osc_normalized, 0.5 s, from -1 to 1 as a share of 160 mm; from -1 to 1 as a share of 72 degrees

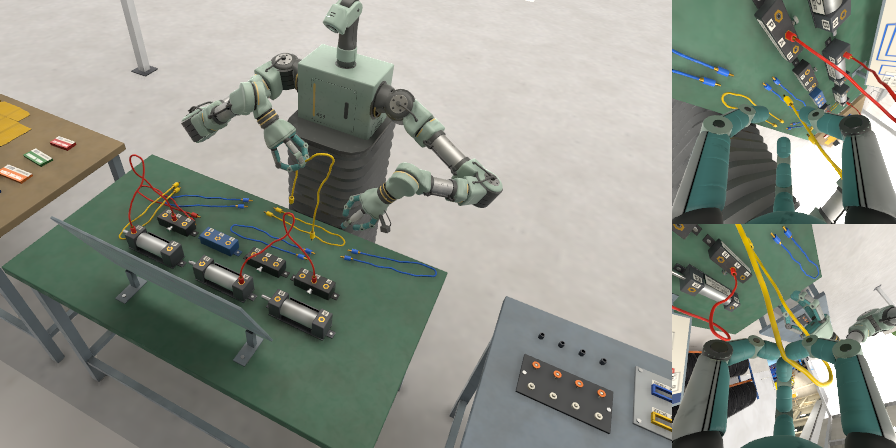R 414 62 385, 5 70 -71, -45 65 61, 7, tips 0 -12 132, 10 4 132, -10 6 132. L 401 221 231, 21 -57 -80, 95 -8 30, 41, tips 0 28 146, 25 -14 147, -25 -15 146. Base. Camera 1334 586 1234, -64 -28 -71, -45 89 6

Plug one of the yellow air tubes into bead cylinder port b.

[0.000, 0.000, 0.000, 0.000, 0.000, 0.000, 1.00, 0.000, 0.000, 0.000, 0.000, 0.000, 0.000, 0.000, 0.000, 0.000, -0.002, -0.007, 0.001, 0.000, 0.000, 0.000, 0.43, 0.000, 0.000, 0.000, 0.000, 0.000, 0.000, 0.000, 0.000, 0.000, 0.000, 0.000, 0.000]
